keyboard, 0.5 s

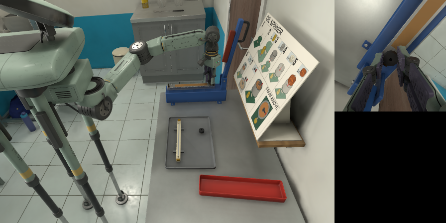R 183 656 1050, 0 100 0, -57 0 82, 24. Base. Camera 778, -5 63 77, 100 8 0

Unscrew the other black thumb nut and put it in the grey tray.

> q59 x4
